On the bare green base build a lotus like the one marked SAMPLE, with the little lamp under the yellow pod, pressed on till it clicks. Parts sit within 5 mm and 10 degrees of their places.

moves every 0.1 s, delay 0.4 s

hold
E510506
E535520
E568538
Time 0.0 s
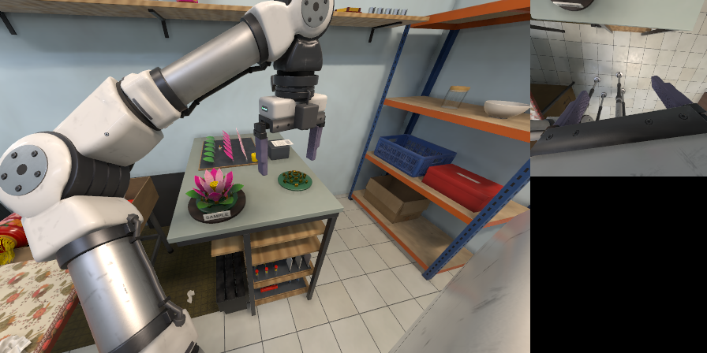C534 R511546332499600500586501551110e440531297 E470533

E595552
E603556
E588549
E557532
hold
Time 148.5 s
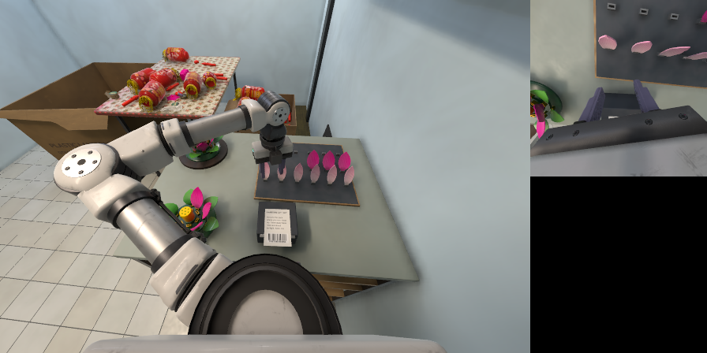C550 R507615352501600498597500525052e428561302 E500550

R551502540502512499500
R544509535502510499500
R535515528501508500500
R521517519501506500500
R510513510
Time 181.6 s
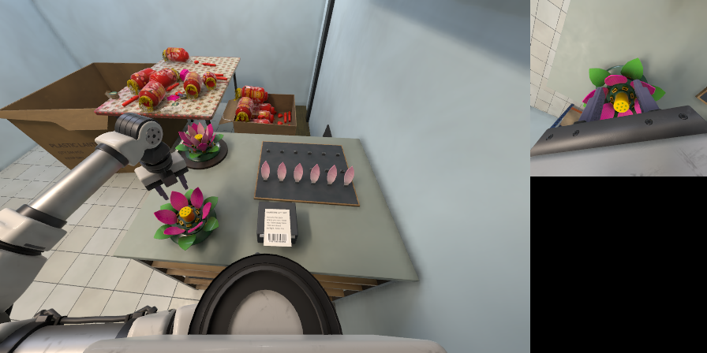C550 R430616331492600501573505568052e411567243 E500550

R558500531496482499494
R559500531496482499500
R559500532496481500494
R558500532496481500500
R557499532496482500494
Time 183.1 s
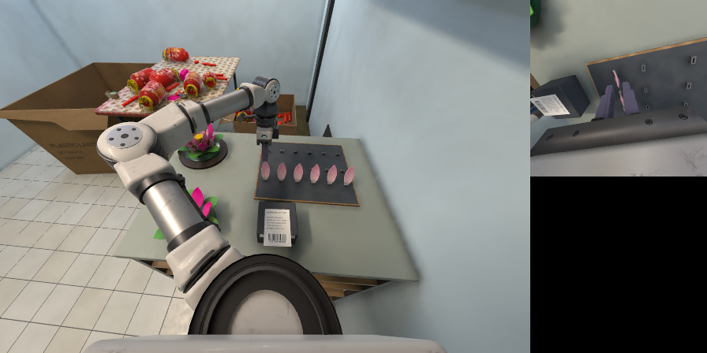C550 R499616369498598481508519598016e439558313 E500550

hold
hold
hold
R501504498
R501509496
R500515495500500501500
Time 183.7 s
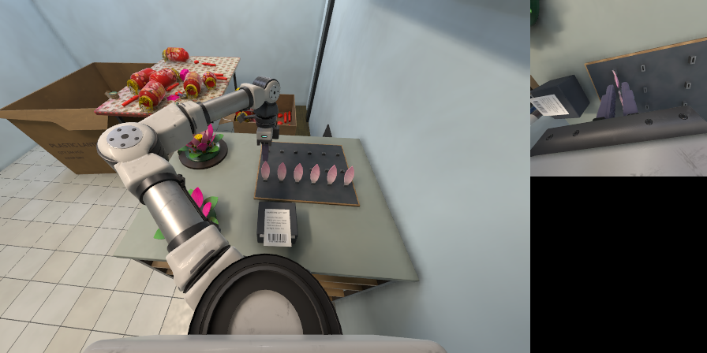C550 R499617370499598481507519598013e439558313 E500550

R499518496
R500515497
R500509499
hold
hold
R500500500500500500487
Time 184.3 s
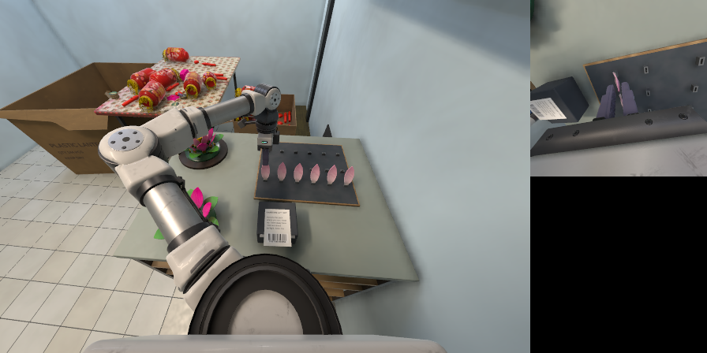C550 R499621368498598481507519598013e439560313 E500550

hold
hold
hold
hold
hold
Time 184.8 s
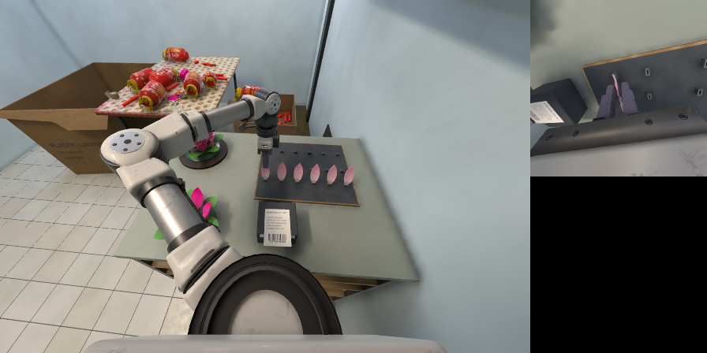C550 R499624368498598481507519598013e438562313 E500550

R500493500
R499484499
R497468498
R492456495500499500500
R481450489500498500500
R469453481500496500500
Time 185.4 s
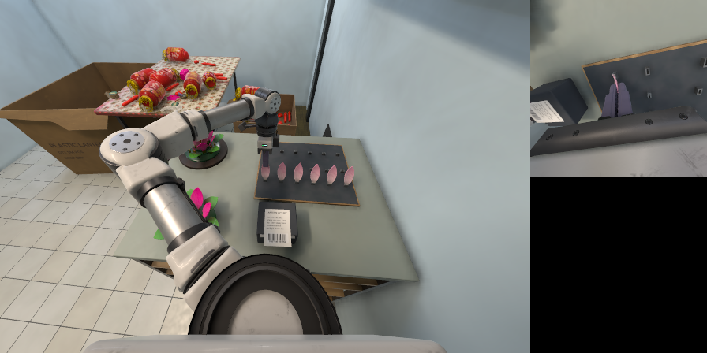C550 R499623367498598481507519598002e438561313 E500550

R456468474501495500500
R448485469501494500500
R444496467500493500500
R443500466500492500500
R443500466500493501500
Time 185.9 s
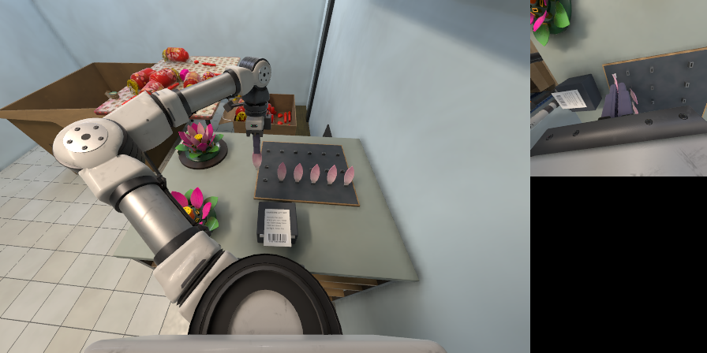C550 R490601362499598482503518598002e434551305 E500550

R443501466501493501500
R445502468501493500500
R447506469501493500500e490501447
R454516473500494500500e495496454
R462526478500495501500e496503464
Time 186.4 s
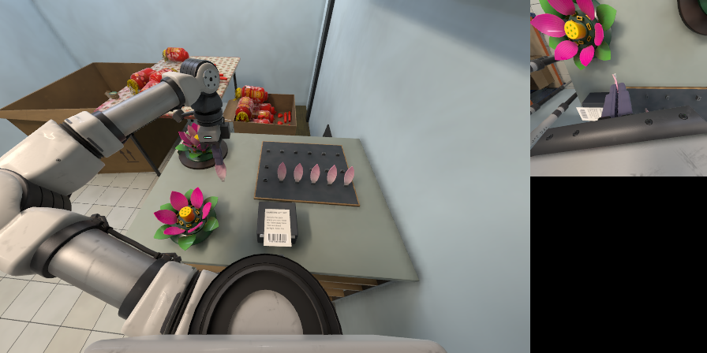C550 R461599344501599484491516598002e419551278 E500550

R474533486e495512477
R485534492500498500500
R494525496
R497514498
R499505500
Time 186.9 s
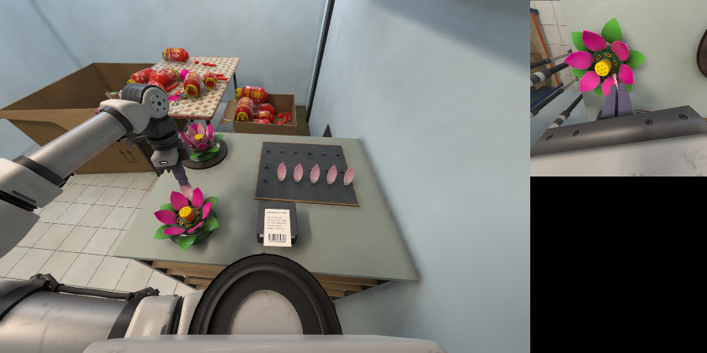C550 R438607330502599485481515597002e414552253 E500550

hold
hold
hold
hold
hold
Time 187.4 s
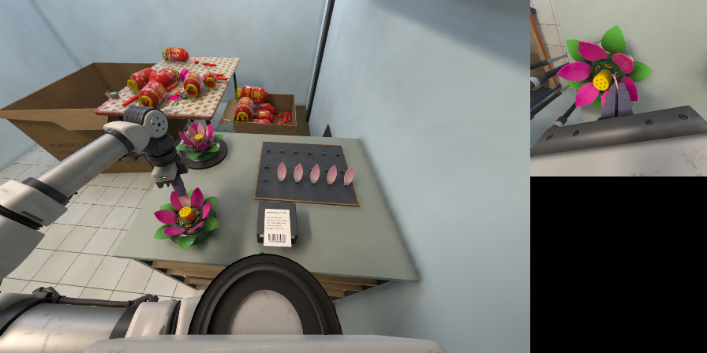C550 R435616329502599485480515597002e412558249 E500550

R500501501
R500503501
R500504500
R500503500
R500503500
R500504500
R500505500
R500505500
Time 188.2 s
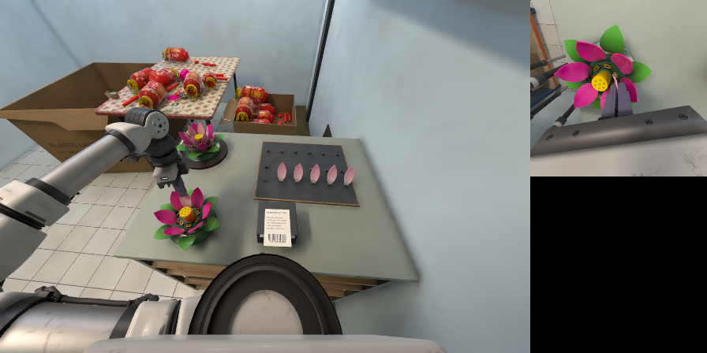C550 R435617329502599485480515597002e412558250 E500550

R500504500
hold
R500501500
hold
hold
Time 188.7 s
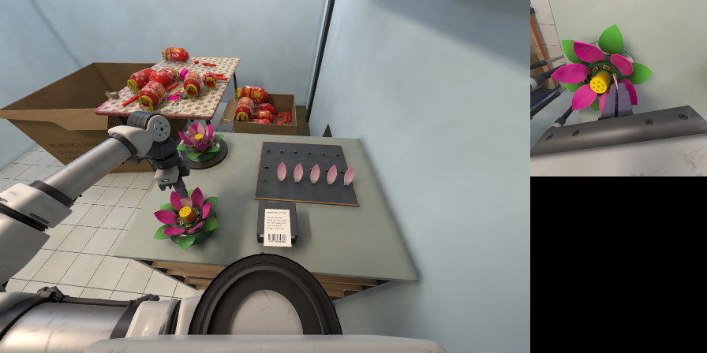C550 R435619329503599485480515597002e412559250 E500550

R500500500500500500512
hold
hold
hold
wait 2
R500493501
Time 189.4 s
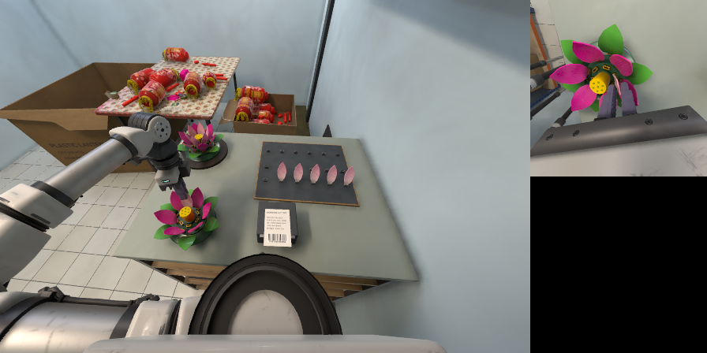C550 R435619329502599485480515597014e412559250 E500550

R500485502
R503479505
R508479507500501500500
R521487512500502500500
R534495516499504500500
R547499522499505500500
R555500526499505500500
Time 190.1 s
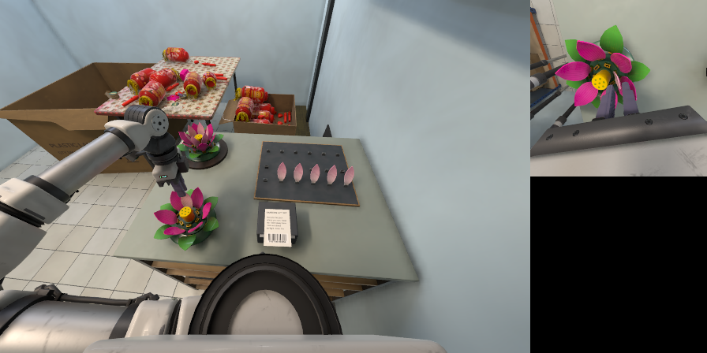C550 R435614330502599485480515597014e413557251 E500550

R560500528499506500500
R561500528500506499500
R561500528500506499500
R561500528499506499500
R560500528499506500500
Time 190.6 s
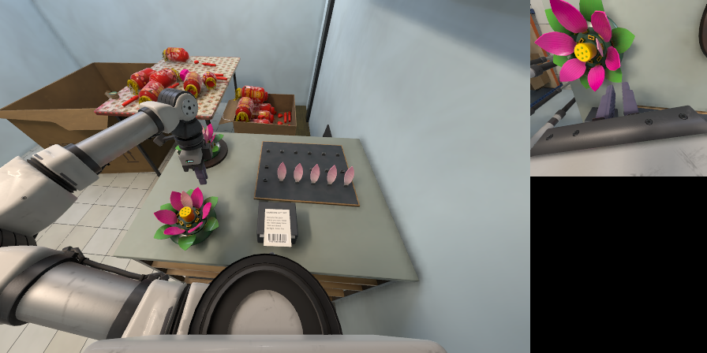C550 R454611339501599484486516598014e415554267 E500550

R560500528500506500500
R560499528500506499500
R558501527500506499500
R549508522499505499500
R539514516500504499500
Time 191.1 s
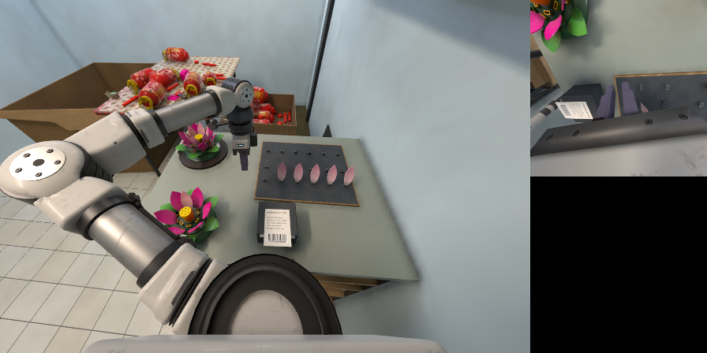C550 R485611354500598482497518598014e427552296 E500550

R524515509500503499500
R512512504
R504507501
hold
hold
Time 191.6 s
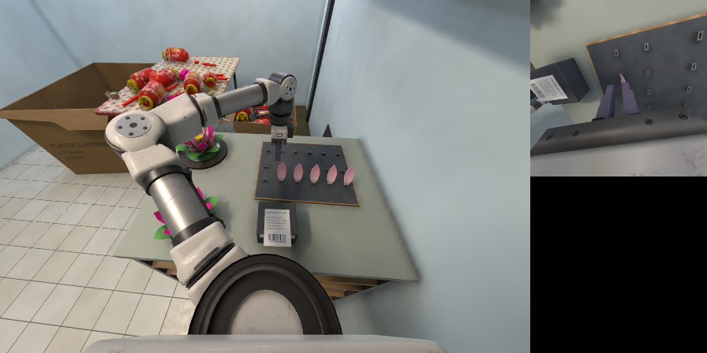C550 R511614367499598481506519598014e445555317 E500550

hold
R500504500500500501500
R500509499
R500515498500500501500
R499517497
R500514497
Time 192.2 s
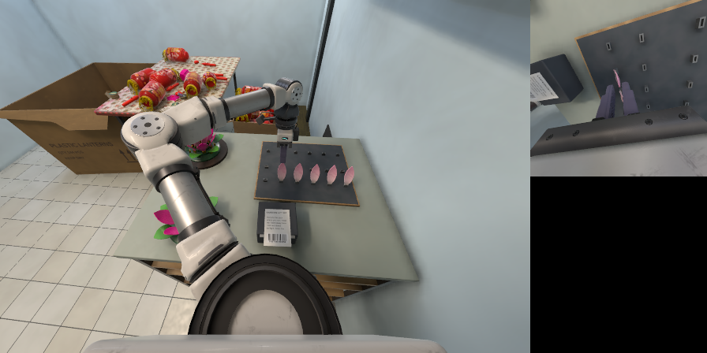C550 R515617368499598481508519598014e447557319 E500550

R500508498
R500503500
hold
R500500500500500500486
hold
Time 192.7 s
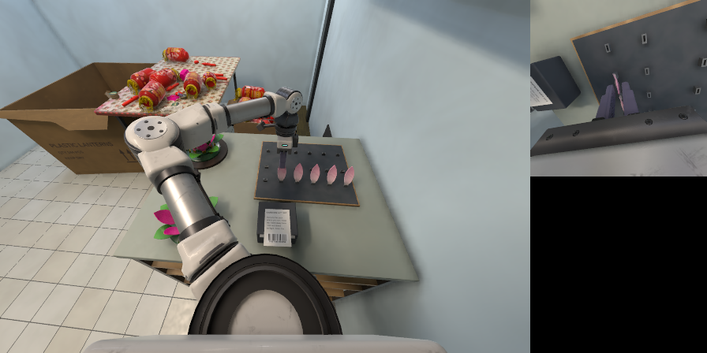C550 R515623367498598481508519598014e447559320 E500550

hold
hold
hold
hold
R500493500
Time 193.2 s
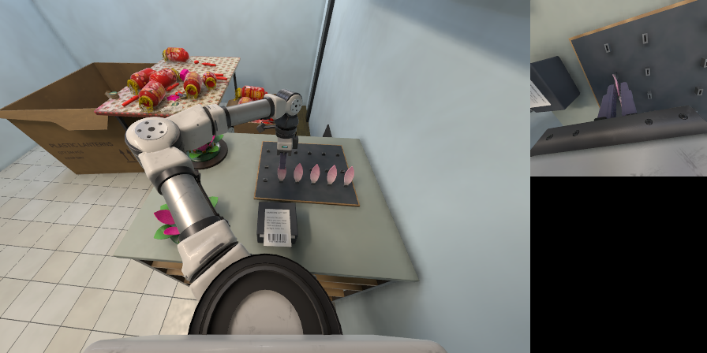C550 R515624366498598481508519598010e447560320 E500550

R499484500
R496468498500501500500
R492457495500503500500
R481452489501506500500
R469457481501510500500
R456472473501514499500
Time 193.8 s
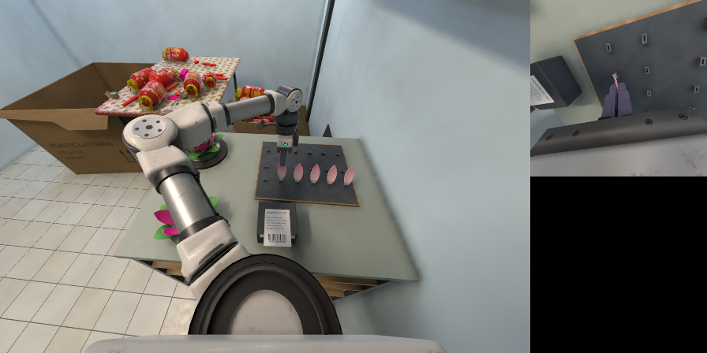C550 R515621366498598481508519598002e447558320 E500550

R448487469500517499500
R443497467500518500500
R442500467500518500500
R442501466500518500500e466507445
R442502466500519500500e473495438
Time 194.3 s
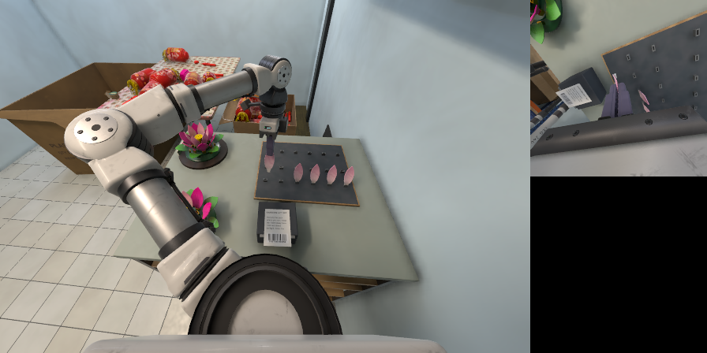C550 R500600357496599484524516596002e438549308 E500550

R442501467501519500500e478494436
R443501467500518501500e482501439
R448502470500516501500e489497442
R455505474500515501500e494496448
R466512480500511500500
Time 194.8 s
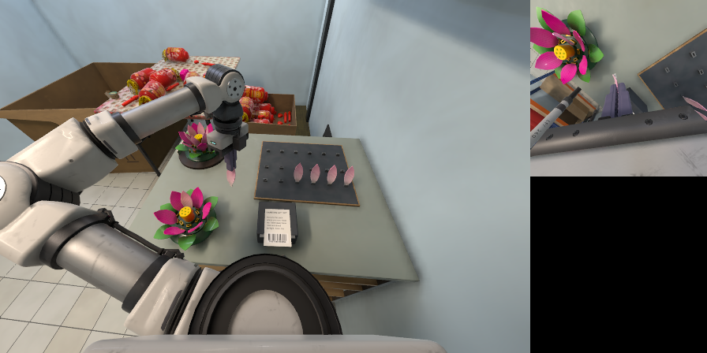C550 R470600340492599487554515583002e420551281 E500550

R477521486500508500500
R487530494
R495532498
R499525499
R500514500
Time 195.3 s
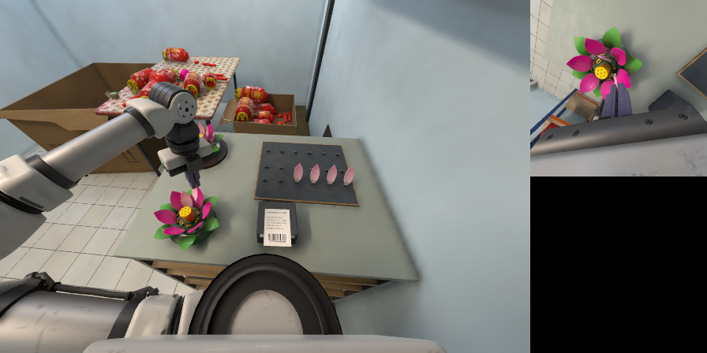C550 R449602327489599490572515568002e414551253 E500550

R500505500500500500500
hold
R500500500
hold
hold
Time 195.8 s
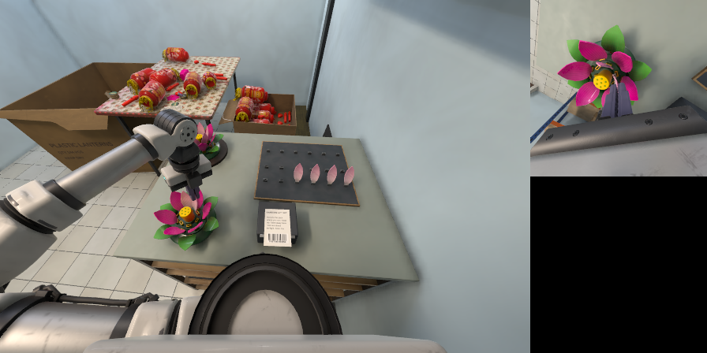C550 R446615325488599490574515565002e412558250 E500550

R500501501
hold
R500502501
R500503500
R500503500
R500503500
R500504500
R500505500
